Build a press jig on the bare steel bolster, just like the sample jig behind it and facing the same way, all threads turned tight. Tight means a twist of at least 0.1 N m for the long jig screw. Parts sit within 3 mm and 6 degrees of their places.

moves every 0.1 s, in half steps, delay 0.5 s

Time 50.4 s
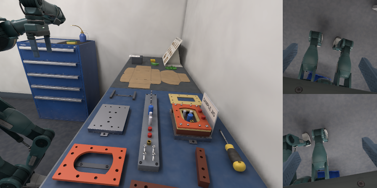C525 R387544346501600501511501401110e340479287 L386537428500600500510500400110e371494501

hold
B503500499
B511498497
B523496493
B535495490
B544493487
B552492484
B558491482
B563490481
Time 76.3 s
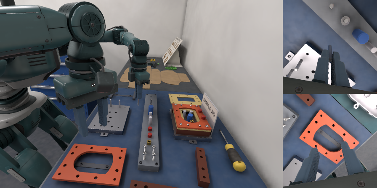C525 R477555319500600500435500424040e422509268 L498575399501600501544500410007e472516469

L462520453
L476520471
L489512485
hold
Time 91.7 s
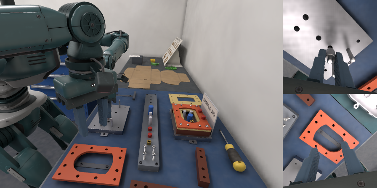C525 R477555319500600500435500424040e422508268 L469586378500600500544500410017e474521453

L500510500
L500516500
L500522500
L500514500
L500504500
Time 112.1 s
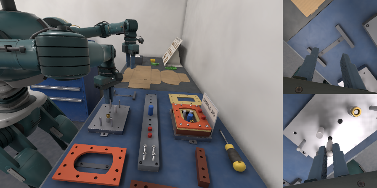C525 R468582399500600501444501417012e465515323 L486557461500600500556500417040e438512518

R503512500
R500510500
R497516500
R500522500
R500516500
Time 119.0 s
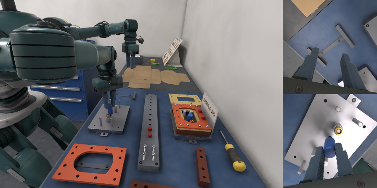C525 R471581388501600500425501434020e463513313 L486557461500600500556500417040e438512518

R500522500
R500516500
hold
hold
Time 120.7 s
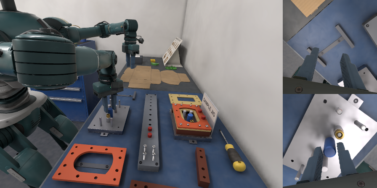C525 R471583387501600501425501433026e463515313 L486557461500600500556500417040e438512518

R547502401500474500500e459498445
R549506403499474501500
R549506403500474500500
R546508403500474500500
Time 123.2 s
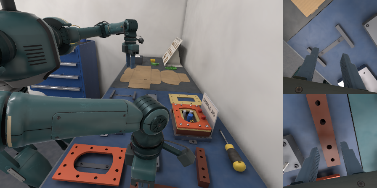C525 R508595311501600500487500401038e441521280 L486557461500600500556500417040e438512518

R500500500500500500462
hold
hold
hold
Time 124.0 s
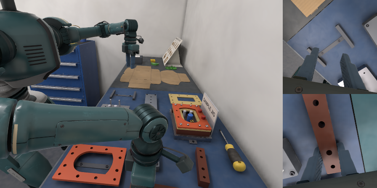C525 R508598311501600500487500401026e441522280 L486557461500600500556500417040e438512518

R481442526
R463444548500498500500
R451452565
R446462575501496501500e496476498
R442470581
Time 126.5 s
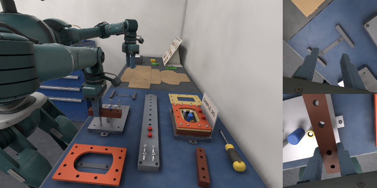C525 R463580373500600501494501400026e455513298 L486557461500600500556500417040e438513518

R500518500
R500526500
R500530500
R500532500501500499500
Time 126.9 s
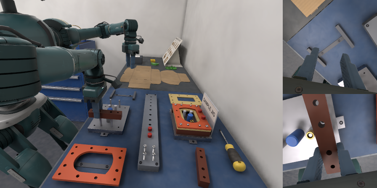C525 R463582373501600501494501400026e455514298 L486557461500600500556500417040e438513518

R499532499
R500528500
R500518500
hold
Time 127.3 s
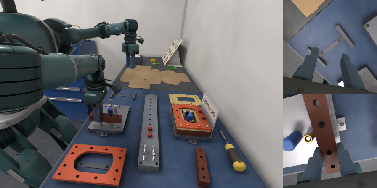C525 R463587373501600501494501400026e456517298 L486557461500600500556500417040e438513518

hold
R500504500500500500510
R500504500500500500505
hold
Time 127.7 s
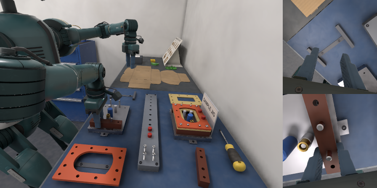C525 R463593373501600501494501400026e456521298 L486557461500600500556500417040e438513518

hold
hold
hold
R500476500
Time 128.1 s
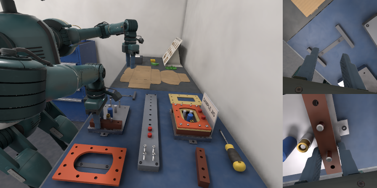C525 R463593373501600501494501400033e456521299 L486557461500600500556500417040e438513518

R501454499500502500500
R506446497500512500500
R512448495501526501500
R524456491501534501500
R536466486499536501507
R543476482499536501500
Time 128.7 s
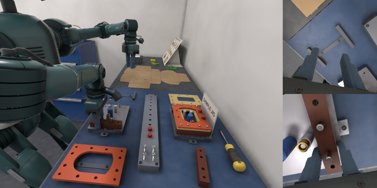C525 R463592373501600501494501400031e456520298 L486557461500600500556500417040e438513518

R547484480500536500500e493486493
R549488479500536500500
R550490481499536499500
R550494481499536499500
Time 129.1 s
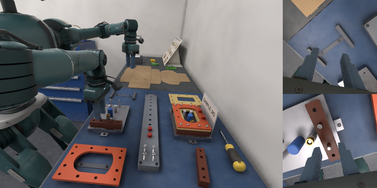C525 R466581371501600502478502403031e455515296 L486557461500600500556500417040e438513518

R550496481500536500500
R550498481500538500500
R550500481500538500500
R549504479500536500500
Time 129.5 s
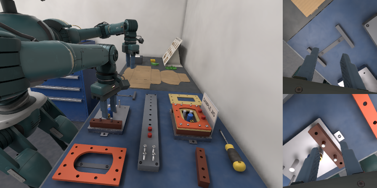C525 R476576367500600501452501412038e453512295 L486557461500600500556500417040e438514518

R550504478499536499500
R550504481499536499500
R550506481501536499500
R549506479501536499500
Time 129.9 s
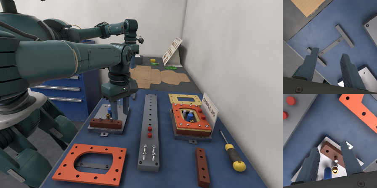C525 R487575363500600501429501429038e453512295 L486557461500600500556500417040e438514518

R549506479499536499500
R549508482499536499500
R550510481500536500500
R550512481500536500500
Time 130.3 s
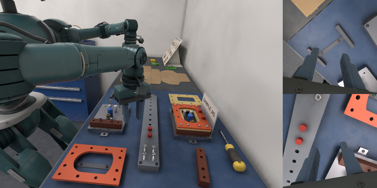C525 R498576358500600500413500451038e455513297 L486557461500600500556500417040e438514518

R550512481499536499500
R547514480500536497500
R547516480500536497500
R540520484500532500500
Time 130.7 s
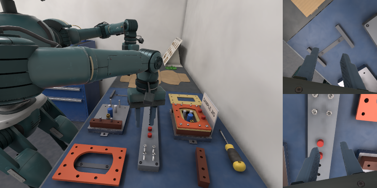C525 R509578354500600500403500477038e456515300 L486557461500600500556500417040e438514518

R530522488500526500500
R516514493499516499500
hold
hold
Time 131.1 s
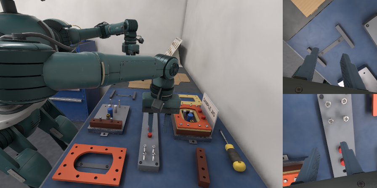C525 R520581349500600500400500504038e459517304 L486557461500600500556500417040e438514518

hold
hold
B508496500
R500500500 B521489500
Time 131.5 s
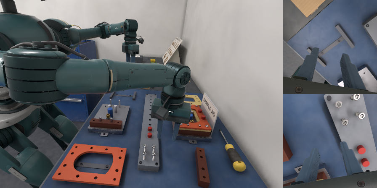C525 R526585347500600500403500524038e461520309 L486557461500600500556500417040e438514518

B535482500
R504506496501500501500 B544478500
B546477500
B541480500
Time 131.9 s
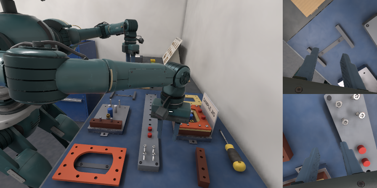C525 R526585347501600499403501524038e461519309 L486557461500600500556500417040e438514518

B531485500
B516492500
hold
hold
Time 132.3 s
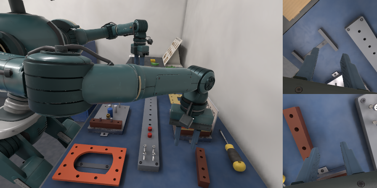C525 R541585338501600500403501524038e474520301 L501557452500600500556500417040e450514510

hold
hold
hold
hold
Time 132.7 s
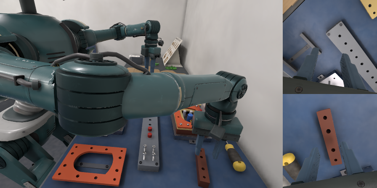C525 R553585331500600500403500524038e487520294 L513557445500600500556500417040e464514503

R501520499
R502538496
R502538496
R503528497
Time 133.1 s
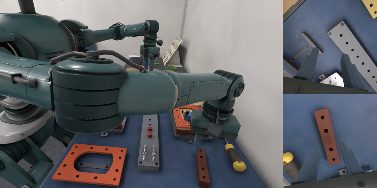C525 R552585332500600500403500524038e487520294 L512557446500600500556500417040e463514503

R501532499
R500542500
R500534500
R501516501
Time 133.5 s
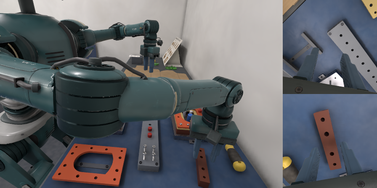C525 R552590331500600500403500524038e487522294 L512557446500600500556500417040e463514503

hold
hold
R499500499501500501462
hold
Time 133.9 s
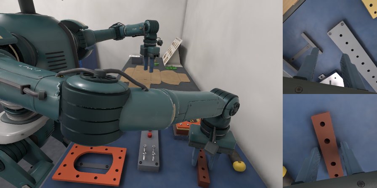C525 R552597331500600500403500524038e487526295 L512557446500600500556500417040e463514503

hold
hold
hold
hold
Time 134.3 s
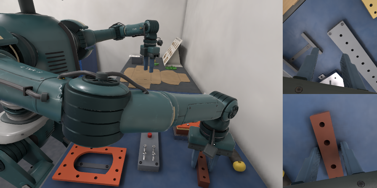C525 R552599331500600500403500524037e487527296 L512557446500600500556500417040e463514503

R499476501501504499500
R496452507501510499500
R481438523500522500500
R466442540499532501500
R456448552500538500500
R450458558500538500500
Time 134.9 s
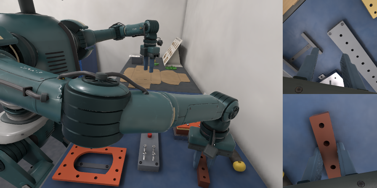C525 R552599331500600500403500524025e487527296 L512557446500600500556500417040e463514503

R445464562500538500500
R445470565500538503500
R445474565500538503500
R444478566500538500500
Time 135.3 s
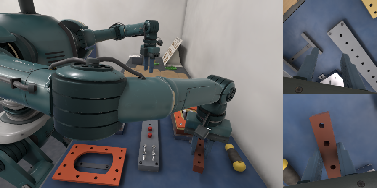C525 R548587336500600501408500538025e487521293 L512557446500600500556500417040e463514503

R444480566500538500500
R444482566501538501500
R445484565501538501500e507480529
R445486565500538500500
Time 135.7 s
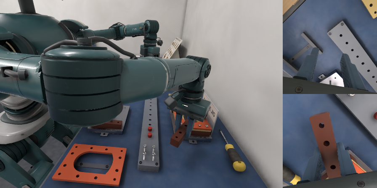C525 R537579349501600500422500563025e486515293 L512557446500600500556500417040e463514503

R442490567500540500500
R444492566500538500500
R444494566500538500500
R444498566500538500500
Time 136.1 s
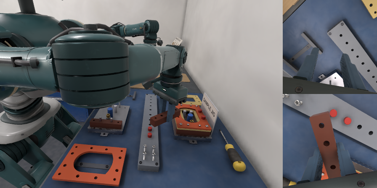C525 R525574364500600501443500582025e488512297 L512557446500600500556500417040e463514503

R444504566501538501500
R450510560501536501500
R463518545500528500500
R476522527500520500500
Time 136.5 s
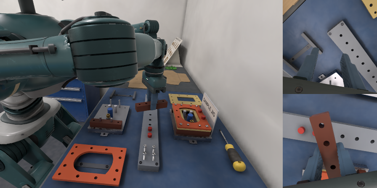C525 R512572378500600501469500595025e490508306 L512557446500600500556500417040e463514503

R490514512
R497504503500504500500
hold
hold
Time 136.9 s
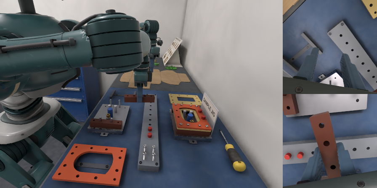C525 R500573392500600501496499600025e491507317 L512557446500600500556500417040e463514503

B499501500
B491505500
R500500500 B478511500
B465518500
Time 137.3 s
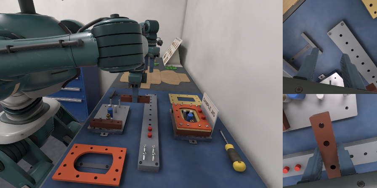C525 R497576396500600501506499600025e492509321 L512557446500600500556500417040e463514503

B456522500
B455523500
B461520500
B472515500
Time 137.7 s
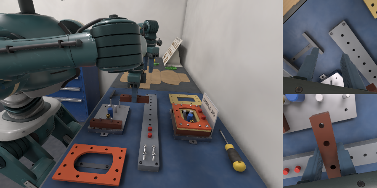C525 R495576397499600501506499600025e490508322 L510557447500600500556500417040e462514504

B487507500
hold
hold
hold
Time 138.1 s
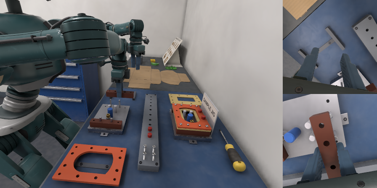C525 R477576408500600501506499600025e474509331 L491557458500600500556500417040e445514514

R499498501
hold
hold
R499524499
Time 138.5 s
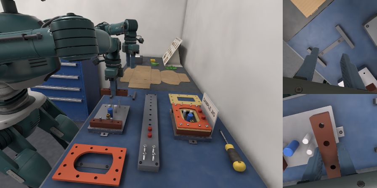C525 R472576411500600501506499600025e466508336 L487557461500600500556500417040e438514518

R497544497
R499536499501502501500
R500518500
R500518500
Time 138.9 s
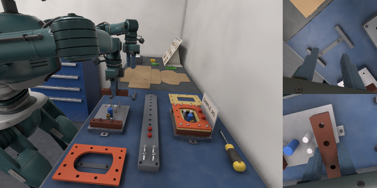C525 R472576411500600501506499600025e467509336 L487557461500600500556500417040e438514518

R500526500
R500530500
R500532500
R500532500
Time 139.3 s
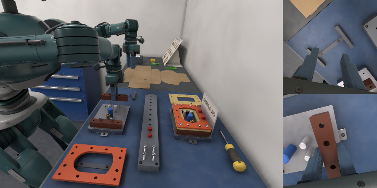C525 R472582410499600501507499600025e467512336 L487557461500600500556500417040e438514518

R500528500
R500518500
hold
hold
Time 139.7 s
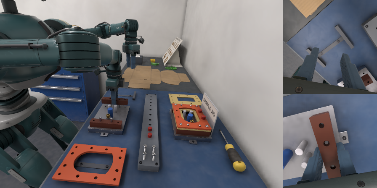C525 R472588410499600501507499600025e467515336 L487557461500600500556500417040e438514518

R500502500500500500510
R500502500500500500506
hold
hold
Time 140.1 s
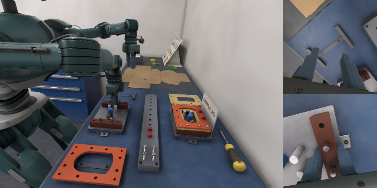C525 R472593410499600501507499600025e468518337 L487557461500600500556500417040e438514518

hold
hold
R500480497500492500500 L518502499499484501509
R500460497500484500500 L537504496496470504500
R502450493500476500500 L544508494496464507500
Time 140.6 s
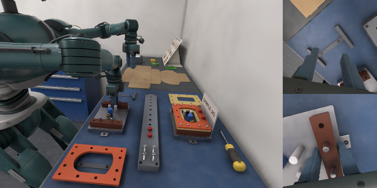C525 R472593410499600501507499600031e468518337 L487557461500600500556500417040e438514518

R500450489500468500509 L545508496494464505500
R502450482500464500500 L545508496496462504500
R502452476500464500500 L545506496494462503500
R501456469500464500500 L547508495494462503500
R501460466500464500500 L547508495494464503500
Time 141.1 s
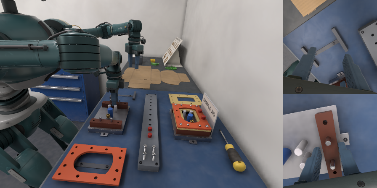C525 R472588410499600501499499600031e467516336 L492557460498600498567499426049e441514516

R503464462500464500500 L545508496494464503500
R504466458500464500500 L545508496493462501500
R503470456499464501500 L547510495493462501500
R503472453499464501500 L547510495493464501500
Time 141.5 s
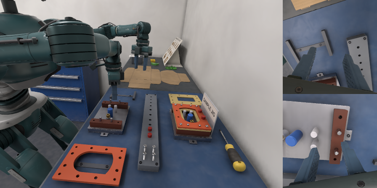C525 R472577405500600501472499596040e467510331 L502559459496600492585500448049e446514512

R503476453500464500500 L547510495494464500500
R503478451500464500500 L547510495493462498500e516498482
R503480451500464500500 L545510496493464498500
R503480451500464500500 L545510496493464498500
